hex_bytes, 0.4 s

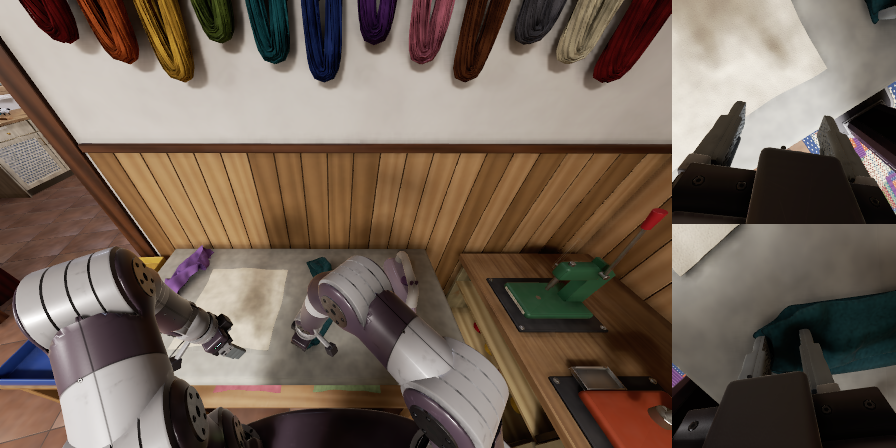R -100 748 331, -17 96 21, 46 -11 88, 34. L -301 677 289, 17 97 19, 71 1 -70, 80. Base. Camera 1626, 0 63 77, 100 0 0

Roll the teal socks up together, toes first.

80383680677C8107D9C36800800800800800800263800800800
